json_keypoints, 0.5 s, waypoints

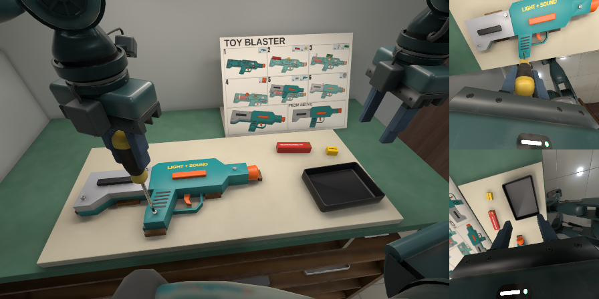R 316 -392 223, 0 -1 -100, -98 21 0, 52. L 374 32 226, 1 0 -100, -59 -81 -1, 29. Base. Head -19 43. Camera 108 -27 459, 69 -24 -68, -33 -95 0
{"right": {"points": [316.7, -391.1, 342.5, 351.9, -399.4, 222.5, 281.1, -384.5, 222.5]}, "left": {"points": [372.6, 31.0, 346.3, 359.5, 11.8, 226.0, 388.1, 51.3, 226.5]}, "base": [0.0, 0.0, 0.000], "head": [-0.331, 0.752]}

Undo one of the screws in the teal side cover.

{"right": {"points": [316.7, -391.1, 342.3, 351.9, -399.5, 222.3, 281.1, -384.5, 222.3]}, "left": {"points": [372.1, 33.1, 345.4, 363.4, 34.9, 225.3, 383.3, 30.2, 225.5]}, "base": [-0.1, 0.1, 0.000]}
